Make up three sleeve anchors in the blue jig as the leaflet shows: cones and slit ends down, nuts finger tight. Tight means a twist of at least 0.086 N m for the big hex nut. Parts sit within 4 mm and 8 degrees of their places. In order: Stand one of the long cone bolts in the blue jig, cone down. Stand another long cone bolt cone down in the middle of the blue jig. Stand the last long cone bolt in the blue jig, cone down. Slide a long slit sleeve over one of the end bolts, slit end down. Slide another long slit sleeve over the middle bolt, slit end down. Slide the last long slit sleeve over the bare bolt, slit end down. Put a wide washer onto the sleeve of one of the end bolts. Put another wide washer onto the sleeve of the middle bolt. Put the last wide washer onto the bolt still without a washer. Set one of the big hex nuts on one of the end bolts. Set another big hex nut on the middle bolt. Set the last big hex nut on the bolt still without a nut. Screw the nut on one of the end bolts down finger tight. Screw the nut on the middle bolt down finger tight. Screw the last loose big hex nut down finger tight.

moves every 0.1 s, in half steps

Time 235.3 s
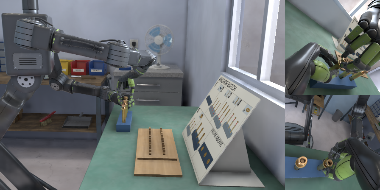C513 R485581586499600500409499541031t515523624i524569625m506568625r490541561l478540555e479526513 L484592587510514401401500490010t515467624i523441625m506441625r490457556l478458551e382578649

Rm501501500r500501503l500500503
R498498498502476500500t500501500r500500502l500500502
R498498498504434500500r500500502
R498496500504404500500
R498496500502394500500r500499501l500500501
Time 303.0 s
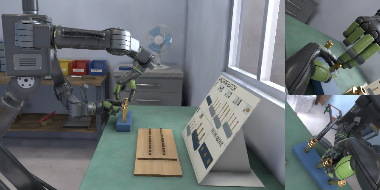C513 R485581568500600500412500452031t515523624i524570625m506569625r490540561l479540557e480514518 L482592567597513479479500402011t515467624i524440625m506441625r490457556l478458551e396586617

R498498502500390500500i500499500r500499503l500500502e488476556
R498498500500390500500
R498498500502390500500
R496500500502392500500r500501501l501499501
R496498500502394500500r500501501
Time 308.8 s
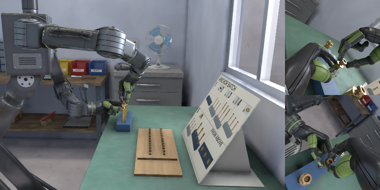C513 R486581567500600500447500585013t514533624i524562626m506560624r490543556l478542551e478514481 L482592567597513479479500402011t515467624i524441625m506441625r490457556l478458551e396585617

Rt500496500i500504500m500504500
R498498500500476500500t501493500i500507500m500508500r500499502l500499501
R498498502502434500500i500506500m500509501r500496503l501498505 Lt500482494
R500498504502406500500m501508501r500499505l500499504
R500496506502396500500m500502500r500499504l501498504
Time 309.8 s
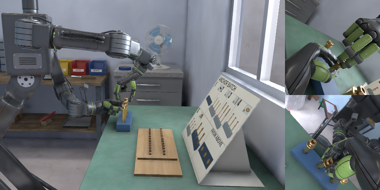C513 R486581568500600501407500462030t515525624i524570626m506570625r490541564l479539559e481517515 L482592567597513479479500402011t515467624i524441625m506441625r490457556l478458551e396585617

R498498502500394498500r500499501
R498496502502394498500r500499501e494460552
R498496502502396500500e493448540 Le502504502
R496498500500396500500
R498498500502394500500
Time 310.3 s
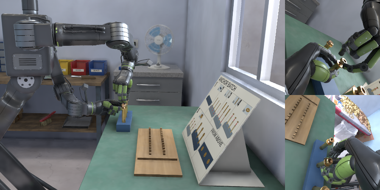C513 R485581568500600500481500402030t515525624i524570626m506569625r490540566l479539560e479508526 L482592567597513479479500402011t515467624i524441625m506441625r490457556l478458551e396585617

R498500498502394500500
R498496498502396500500
R496498498500398500500
R498500498500398500500e505472466
R498498498502396502500
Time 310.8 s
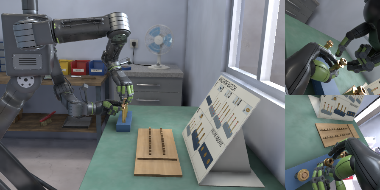C513 R485581568500600500571500430030t515525624i524570626m506569625r490540566l479539560e479499521 L482592567597513479479500402011t515467624i524441625m506441625r490457556l478458551e396585617

R498498496502396502500e512500424
R500500496502396500500e509508414
R502500498502396500500
R500498498502418500500 L498502500
R498496500502462500500
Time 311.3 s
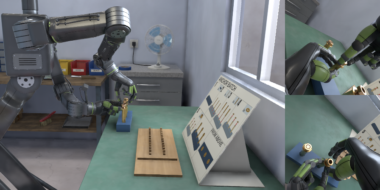C513 R485581567500600500599500515030t515525624i524570626m506569625r490540566l479539560e481496501 L482592567597513479479500402011t515467624i524441625m506441625r490457556l478458551e396585617

R498498500500492500500
R500498502500500500500
hold
hold
Rt500504500i500494500m500495500
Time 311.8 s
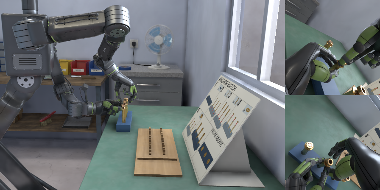C513 R485581567500600500598500519029t515525624i524570626m506569625r490540566l479539560e480496500 L482592567597513479479500402011t515467624i524441625m506441625r490457556l478458551e396585617

R500500500
Ri500494500m500495500
Rt500503501i500494500m500495500
Ri500494500m500495500
Rt500504500i500494500m500495500
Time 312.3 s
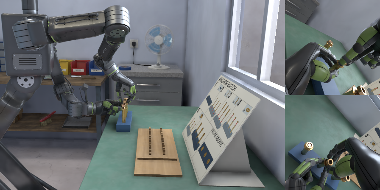C513 R485581567500600500598500519016t515529625i524560626m506560625r490540566l479539560e480496500 L482592567597513479479500402011t515467624i524441625m506441625r490457556l478458551e396585617

Rt500501499i500499499m500495500
R498498502500508500500m500495500
R498500502500544500500t500506499i499495499m500499499
R496500504500582500500t501514497i499491498m500497498r500501498l500500498
R494500504498600500500t502520494i498489497m500494496r500500497
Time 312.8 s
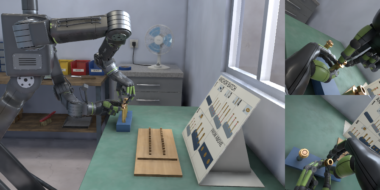C513 R485582568500600501598500478012t513531624i525559626m506558625r490540564l479539559e481499507 L482592567597513479479500402011t515467624i524440625m506441625r490457556l478458551e396585617

R496500504496602500500t504520494i498489496m500492496l501500497
R496498504496604500500t505521493i497488496m499491496r500500497
R496498502496606498500t505522493i497487496m499491496r500500497l501501497e492532558
R496498502498606498500i497487495r500500497e490512550
R498498502498604500500i497486495r500500497l500500498e489494544
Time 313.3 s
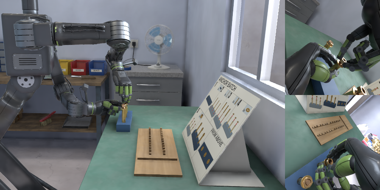C513 R485582568500600500537500407010t514533624i525559626m506557625r491540560l479540555e480507522 L482592567597513479479500402011t515467624i524440625m506441625r490457556l478458551e396585617

R498498502498604500500r499500497l500500498
R500498502498604500500
R500498500498604500500t506521492r500501498l500501498
R500498500498602500500e502520488
R500498498498602498500
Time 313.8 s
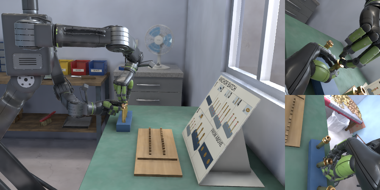C513 R486582568500600500443500418010t515533624i525560626m506556625r490541557l479541552e479512525 L483592567597513479479500402011t515467624i524440625m506441625r490457556l478458551e396585617

R500498498498602498500i497485494r499502499l500501499
R500498498498604500500
R500498496498604500500
R500500496498604498500
R500500496498604498500
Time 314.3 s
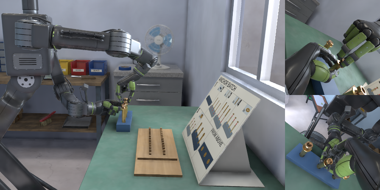C513 R486582568500600499400500502010t515533624i525560626m506556624r490542556l478542551e481516510 L482592567597513479479500402011t515467624i524441625m506441625r490457556l478458551e396585617

R498498496498604498500
R498500496498602498500
R498500496498602498500
R496500496498598498500i496484494m500494497r500501500
R494500498500562498500
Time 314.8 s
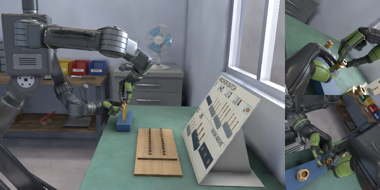C513 R486582567499600500440500580010t515533624i525559626m506556624r490543556l478542551e479513485 L482592567597513479479500402011t515468624i524441625m506441625r490457556l478458551e396585617

hold
hold
hold
hold
R496498498500500500500t503514496i497489496m500496498
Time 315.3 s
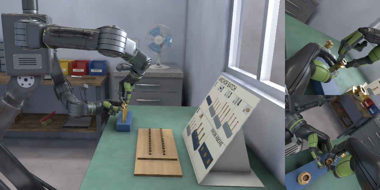C513 R486582567500600500443500582010t515533624i526559626m506556624r490543556l478542551e478513482 L482592567597513479479500402011t515468624i524441625m506441625r490457556l478458551e396585617

Rt501503499i499498499m500499499
R498498500t500499500i500502500m500501500
R498498502500492500500t500497500i500503500m500503500
R498498502500454500500t500494500i500508500m500507501r500499501l500500501
R500498502502416500500t500490500i499510499m500512500r500498503l501498503
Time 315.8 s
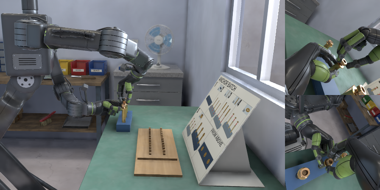C513 R486582567500600500426500567022t515527624i525566626m506563625r490542557l478542552e479514485 L482592567597513479479500402011t515467624i524441625m506441625r490457556l478458551e396585617

R500496504504398500500t500495500i499506499m500512500r500498506l500499503
R498496504502394500500m500506500r500500505l501498505
R498496504502394500500t500501500i499499500m500500501r500500503l500500503 Li498509496
R498498504502392500500r500500502l500500503
R498498504500394500500r500500502l500500502
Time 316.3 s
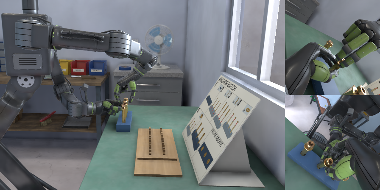C513 R486582568500600501403500475030t515524624i524569625m506570626r490541563l478540557e481516510 L482592567597513479479500402011t515468624i524441625m506441625r490457556l478458551e396585617

R498498504500392500500r500500502
R498498502502394500500r500500502
R498498500502394498500l501500501
R498496500502394498500r500499501e493456538
R496498500502394500500r500499501l500499501
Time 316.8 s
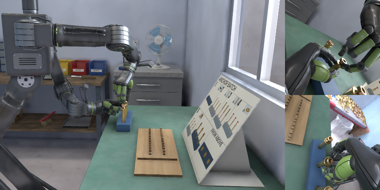C513 R486582568500600501469501405030t515524624i524569625m506569626r490540566l479540559e479511525 L482592567597513479479500402011t515468624i523441625m506441625r490457556l478458551e396585617

R496498500502394500500e496458512
R498498500502394500500
R498498500502394500500
R498498498502394500500
R498498496502396500500e505474466
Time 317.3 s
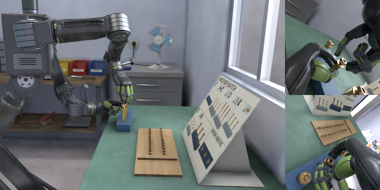C513 R485582568500600500564500423030t515524624i524569625m506569626r490540566l478539560e479501524 L482592567597513479479500402011t515468624i523441625m506441625r490457556l478458551e396585617

R498498496502394500500
R498500498502394500500e512502426
R500500498502394500500
R502500498502396502500
R500498498502402500500
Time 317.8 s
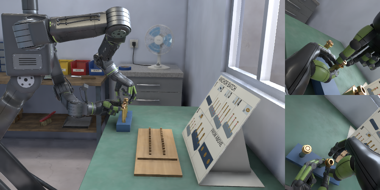C513 R485582568500600500599500511030t515524624i524569625m506569626r490540566l478539560e481497505 L482592567597513479479500402011t515468624i523441625m506441625r490457556l478458551e396585617

R498496498502438500500
hold
hold
R500500502
hold
R498498500500500500500
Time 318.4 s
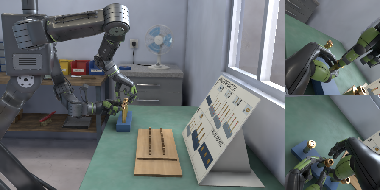C513 R485582568500600500596500528030t515524624i524569625m506569626r490540566l478539560e480495498 L482592567597513479479500402011t515468624i523441625m506441625r490457556l478458551e396585617

R498498500t500505500i500495500m501495500
hold
Rt500505500i500495500m500494500
Rt500504500i500495500m500494500
Rt500504500i500495500m500494500
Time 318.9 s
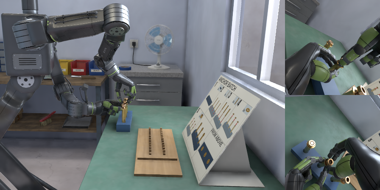C513 R485582567500600500596500529018t515530624i524563626m506562626r490540566l478539560e480495498 L482592567597513479479500402011t515468624i523441625m506441625r490457556l478458551e396585617

Rt500504500i500494500m500494500
Rt500503499i500498499m500498499 Lt499482494i498508498
Rt501512496i499495498m499495497r500500498l501501498
R498500500500524498500t502520493i498492496m499492495r500500497
R498500502500564498500t502521492i498489496m499491495r500500497l501501497
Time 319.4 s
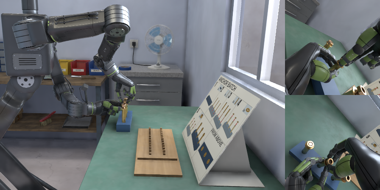C513 R485582567500600500599500515011t514533624i524561625m506558625r490540564l479540558e480495499 L482592567597513479479500402011t515467624i523440625m506441625r490457556l478458551e396585617

R498498504498592500500t503520493i498488496m500491496r500500497
R496498504498604500500r500500497l500500498
R496498504498606498500r500500497l500500498
R496498504498604498500r500500497l500500498
R498498502496604500500
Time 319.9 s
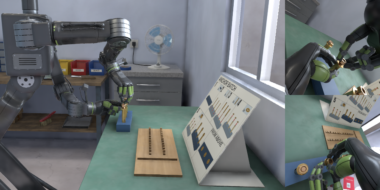C513 R485582568500600501570500428011t514533624i525560625m506558625r490540559l479540554e481505517 L482592567597513479479500402011t515467624i523440625m506441625r490457556l478458551e396585617

R498498502496606500500r500501497l500501498e492516550 Le500500500
R498498502498604500500e489498544
R500498502498604498500e491498532 Le500500500
R500498502498604500500i497488496r500501499l500501498
R500496500498604500500
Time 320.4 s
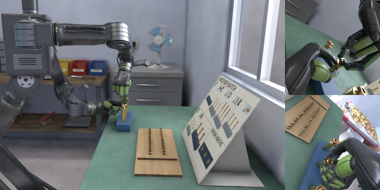C513 R485582568500600500479500402011t514533624i524560625m506558625r490541557l478541551e479509526 L482592567597513479479500402011t515467624i523440625m506441625r490457556l478458551e396585617

R500498498498602500500
R500498498500602498500t504519493r499501499
R500498498500602498500
R500498498498602500500 Lt498483494
R500498496498604500500
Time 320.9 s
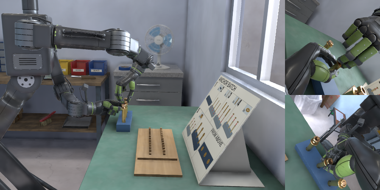C513 R486582568500600500407500462011t515533624i524561626m506558625r490542556l478542551e480515518 L482592567597513479479500402011t515467624i523440625m506441625r490457556l478458551e396585617

R500498496498604498500
R498498496498604498500
R498498496498602500500
R498498496498604500500
R496500498498604498500
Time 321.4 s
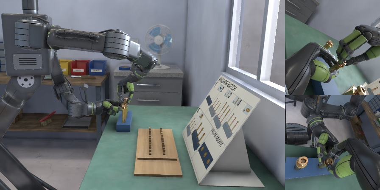C513 R486582567500600500417500556011t515533624i524561626m506558625r490542556l478542551e481516494 L482592567597513479479500402011t514467624i523441625m506441625r490457556l478458551e396585617

R496498498500580498500
R496498498500538500500i497487495m500493497r500501500
hold
hold
hold
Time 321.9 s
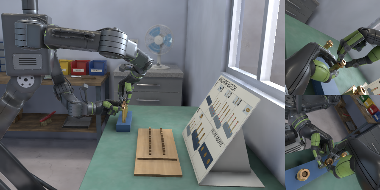C513 R486582567500600500435500576011t515533624i523561625m506558625r490543556l478542551e479514485 L482592567597513479479500402011t514467624i523441625m506441625r490457556l478458551e396585617

R496498500500500498500
Rt503514496i499490497m499494498
Rt501505499i500497499m500498499
R498496500t500499500i500501500m500501500
Rt500497500i499503500m501503500
R498498500500492500500t500496500i499505500m500505500
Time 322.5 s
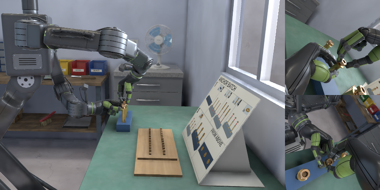C513 R486582567500600500435500576016t514531624i524563626m506560625r490543556l478542551e479514484 L482592567597513479479500402011t514468624i523441625m506441625r490457556l478458551e396585617

R498498502502456500500t500492500i500508500m500511500r500498503l500498504
R498498502502418500500t500495500i500506500m500511500r500497504l500499503
R498498504502400502500i500503500m500507500r500500505l501498505
R500498506502396502500m500501500r500500504l501500503
R498496504502396500500m500498500r500500502l500500503
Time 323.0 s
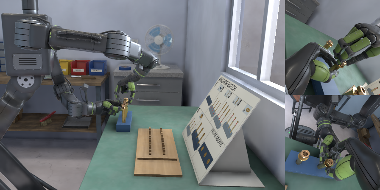C513 R486582567500600501401500516031t514524624i523570626m506572625r490541562l478540556e481517502 L483592567597513479479500402011t514468624i523441625m506441625r490457556l478458551e396585617

R498496502502394500500r500500502l500500502
R498496502500394500500r500500502
R498498504500394498500r500500502l501500501
R498498502502396498500r500500502l501500501
R496498502502396500500e491474540
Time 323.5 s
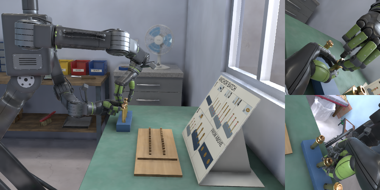C513 R486582568500600501432501426030t514524624i523570626m506570625r490541565l479540558e480515522 L482592567597513479479500402011t514468624i523441625m506441625r490457556l478458551e396585617

R496498502502396500500r500499501l500499501e493454536 Le500500502
R498498500500396498500r500499501
R498500498500396498500e496460512
R498496500502396500500
R498498498502396502500
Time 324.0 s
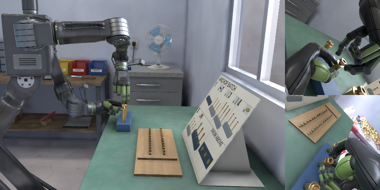C513 R485582568500600501524500403030t514524624i523570626m506570625r490540566l478539559e478504526 L482592567597513479479500402011t514468624i523441625m506441625r490457556l478458551e396585617

R498498496502398502500e505474472
R498498498502398500500
R498500498502398500500e507480452
R498498498502396500500e512502424
R500498496502396500500
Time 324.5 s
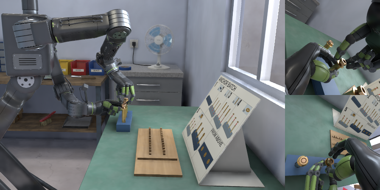C513 R484582568500600500594500465030t514524624i523570626m506570625r490540566l478539559e480498513 L482592567597513479479500402011t514468624i523441625m506441625r490457556l478458551e396585617

R502498496502398500500
R500500498502404500500
R498498500502440500500
R500498500500478500500
hold
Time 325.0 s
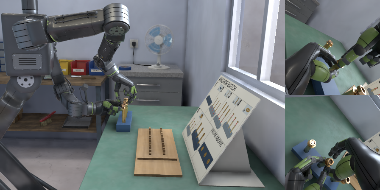C513 R484582567500600500595500531030t514524624i523570626m506570625r490540566l478539559e480494498 L482592567597513479479500402011t514468624i523441625m506441625r490457556l478458551e396585617

R500498502
hold
hold
Rt501504500i500494499m500495500
R500498500502500500500
Rt500504500i500495500m500495500
